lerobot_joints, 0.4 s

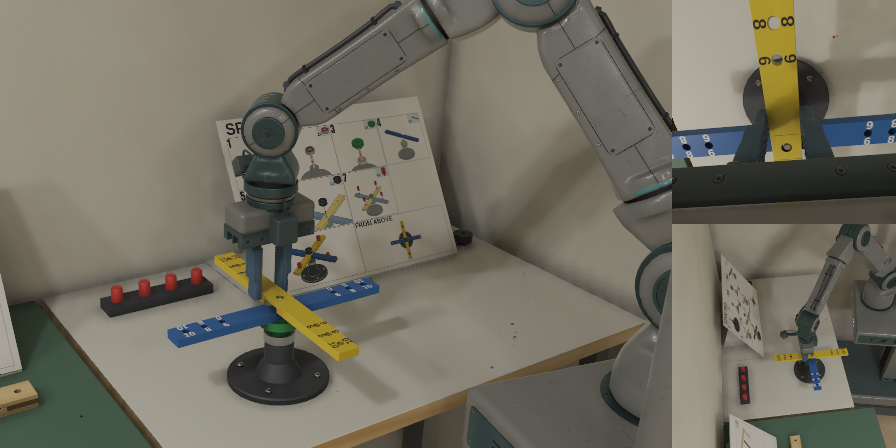R joints -31 33 25 99 -17 52 51, 401 396 125, 1 0 -100, 21 -98 0, 29. Torso joints 484. Camera -607 749 641, 85 -38 -37, -39 -92 5
{"j1.pos": -31.3, "j2.pos": 32.9, "j3.pos": 24.6, "j4.pos": 98.8, "j5.pos": -17.3, "j6.pos": 51.7, "j7.pos": 51.0, "grip.pos": 27, "t1.pos": 484.5}

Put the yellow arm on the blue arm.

{"j1.pos": -31.5, "j2.pos": 33.8, "j3.pos": 24.1, "j4.pos": 99.4, "j5.pos": -17.7, "j6.pos": 50.3, "j7.pos": 51.2, "grip.pos": 0, "t1.pos": 484.5}
